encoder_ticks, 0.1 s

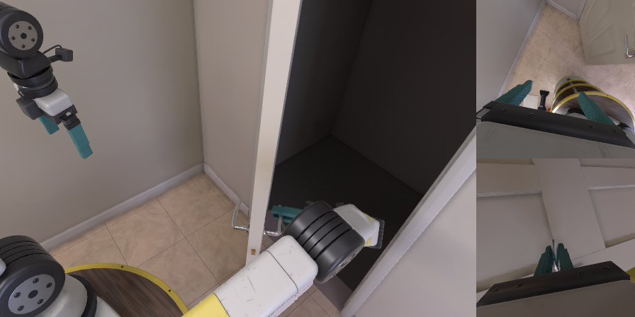R joints 12 65 -6 70 56 90 -55, 655 -71 896, -18 93 -33, 14 -31 -94, 16. L joints 3 -26 -10 120 -18 79 -6, 308 310 1200, 6 9 -99, 8 -99 -8, 110. Camera 139 -309 1664, 57 44 -70, 63 -77 3
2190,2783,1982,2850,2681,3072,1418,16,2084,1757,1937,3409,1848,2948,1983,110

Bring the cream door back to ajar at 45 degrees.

2210,2795,1989,2827,2705,3068,1386,0,2084,1757,1937,3410,1847,2948,1983,110
